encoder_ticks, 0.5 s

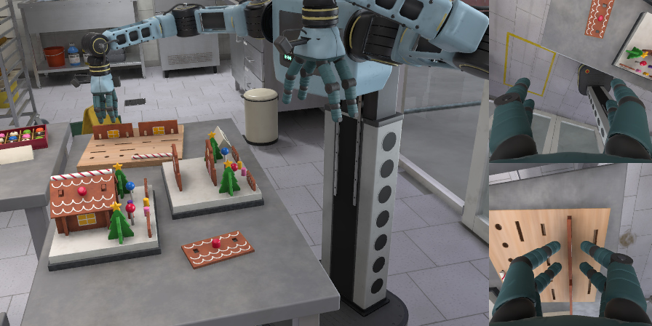R joints 81 72 -87 76 -91 84 -57, 486 -494 91, 0 0 -100, -48 -88 0, 28, tips 19 -22 131, 19 22 131, -19 22 131, -19 -22 131. L joints 109 80 -79 120 -71 114 -45, 358 327 301, 0 0 -100, 0 -100 0, 112, tips 19 66 131, 19 -66 131, -19 -66 131, -19 66 131. Torso joints 673. Base. Camera 916 945 563, -49 -77 -41, -83 56 -4
2972,2867,1056,2912,1012,3004,1394,28,19,-22,131,19,22,131,-19,22,131,-19,-22,131,3285,2955,1153,3412,1238,3341,1531,112,19,66,131,19,-66,131,-19,-66,131,-19,66,131,673,0,0,2048

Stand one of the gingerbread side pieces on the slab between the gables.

2965,2866,1053,2915,1010,2994,1395,28,19,-22,131,19,23,131,-19,22,131,-19,-22,131,3285,2954,1153,3412,1238,3341,1531,112,19,66,131,19,-66,131,-19,-66,131,-19,66,131,673,0,0,2048
